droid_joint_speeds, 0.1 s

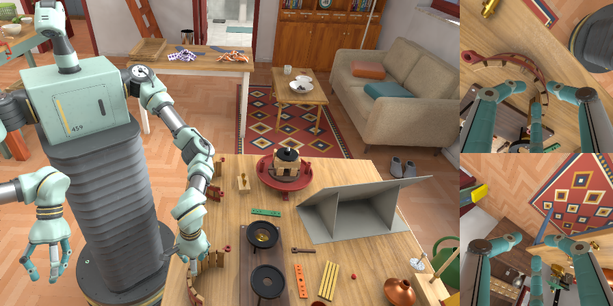R joints 89 42 -107 133 90 -124 71, 472 -249 216, 50 -33 -80, 44 89 -9, 40, tips 0 -34 146, 20 11 147, -23 14 146. L joints 63 12 -59 62 96 -121 116, 601 101 117, 0 0 -100, -83 -56 0, 38, tips 0 27 147, 23 -14 146, -23 -13 146. Torso joints 422. Base. Camera 1062 -123 940, -63 48 -61, 59 81 3

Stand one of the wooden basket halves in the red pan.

[0.00, 0.00, 0.00, 0.00, 0.00, 0.00, 0.00, 0.72, 0.000, 0.000, 0.000, 0.000, 0.000, 0.000, 0.000, 0.000, 0.000, -0.08, -0.03, 0.00, -0.09, -0.16, 0.16, -0.14, 0.73, 0.000, 0.000, 0.000, 0.000, 0.000, 0.000, 0.000, 0.000, 0.000, 0.000, 0.000, 0.000, 0.00]
